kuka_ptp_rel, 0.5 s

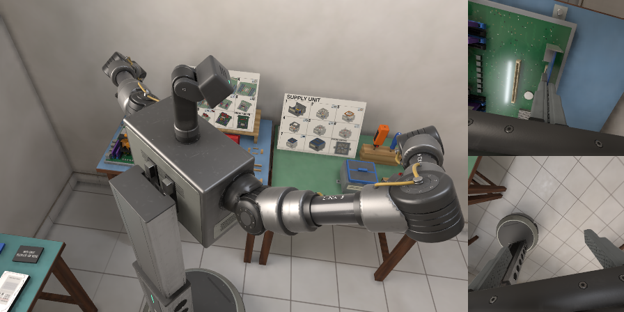R joints -15 130 15 114 -69 33 131, 400 -490 1321, 0 0 -100, 0 -100 0, 110. L joints 70 75 -123 50 -43 26 27, 305 785 941, -1 0 -100, 78 62 0, 1. Torso joints 931. Base. Camera -340 -548 2129, 50 47 -73, 72 -69 4

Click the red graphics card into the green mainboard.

R: PTP_REL {A1 0.01, A2 -0.02, A3 0.00, A4 0.05, A5 0.00, A6 -0.03, A7 0.03}
L: PTP_REL {A1 0.39, A2 0.13, A3 -0.01, A4 0.11, A5 -0.41, A6 -0.17, A7 -0.22}
L: GRIP(12.5)
